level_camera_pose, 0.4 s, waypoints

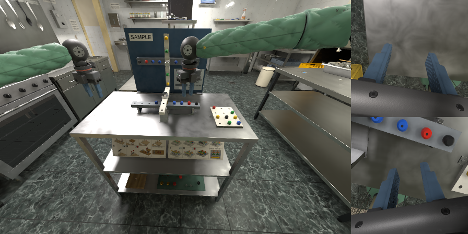R 64 278 571, 0 100 1, 88 0 47, 32. L -433 289 578, 0 100 0, 99 0 -15, 50. Camera 431, 0 61 80, 100 0 0
R516570393500600501588500547032 L392572395500600500599500485050

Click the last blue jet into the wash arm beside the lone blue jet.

R550579383500600500597500524032 L392572394
